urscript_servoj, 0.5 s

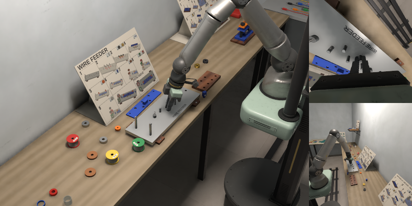R joints -34 33 12 115 -17 19 13, 412 352 50, 17 17 -97, -71 71 0, 9. Torso joints 501. Base. Camera -333 1532 1201, 44 -64 -63, -82 -57 0
servoj([-0.5867, 0.5746, 0.2031, 2.0153, -0.3009, 0.3340, 0.2339])
rq_move(235)
set_torso([0.501])
set_base([0.000, 0.000, 0.0000])

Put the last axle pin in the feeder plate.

rq_move(209)
